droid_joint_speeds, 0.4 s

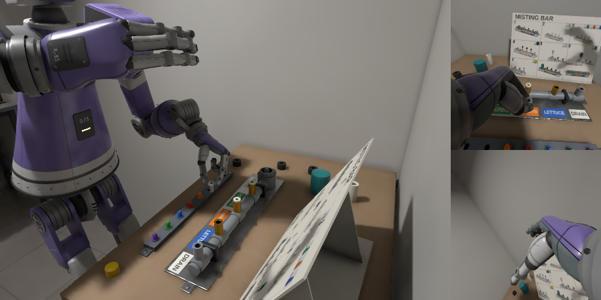R joints 38 57 -9 127 -88 35 -125, 416 -106 1316, 4 97 -24, 95 4 30, 96, tips 15 -12 123, 21 106 124, 4 106 125, -13 107 122. L joints -8 22 -7 139 17 -66 54, 343 124 963, 18 -55 -82, -95 -31 0, 6, tips 15 -31 125, 16 -60 126, 7 -44 66, -10 -42 59. Torso joints 529. Base. Camera 712 -427 1356, -46 78 -42, 87 49 -4

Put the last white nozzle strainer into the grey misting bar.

[0.01, 0.00, 0.00, 0.00, -0.01, 0.00, 0.01, 0.00, 0.000, 0.000, 0.000, 0.000, 0.000, 0.000, 0.000, 0.000, 0.000, 0.000, 0.000, 0.000, 0.61, -0.40, -0.48, -0.39, -0.42, -0.26, 0.10, 1.00, 0.000, 0.000, 0.000, 0.000, 0.000, 0.000, 0.000, 0.000, 0.000, 0.000, 0.000, 0.000, -0.001, 0.000, 0.000, 0.000]
